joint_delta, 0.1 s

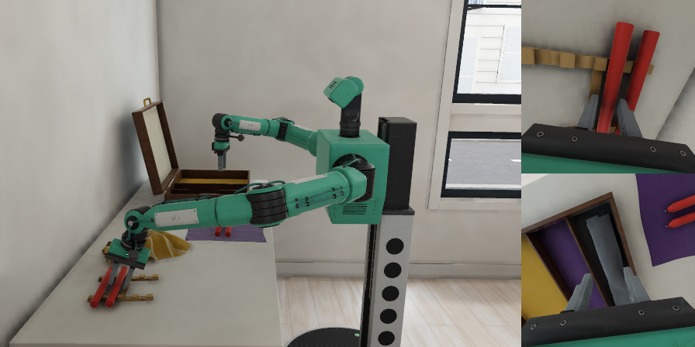R joints 95 66 -83 106 -85 100 -129, 544 -384 177, 1 0 -100, 17 99 0, 48. L joints 92 46 -106 65 90 -58 -65, 791 427 27, 35 0 -94, 93 6 35, 30. Torso joints 576. Base. Camera 405 1667 686, -2 -97 -25, -100 1 2

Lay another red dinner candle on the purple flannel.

L500499500499501499499497 B500500500
